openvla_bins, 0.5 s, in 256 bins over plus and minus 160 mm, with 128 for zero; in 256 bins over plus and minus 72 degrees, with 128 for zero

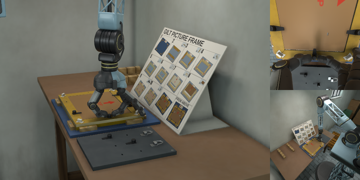R -92 95 1329, -1 95 31, 93 -10 34, 15, tips 0 -21 157, 30 119 162, 0 16 160, -30 117 163. Base. Camera 538, 0 -95 -31

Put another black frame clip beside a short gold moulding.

140 116 102 128 153 136 48 128 126 128 128 132 125 128 132 129 128 133 124 128 128 128
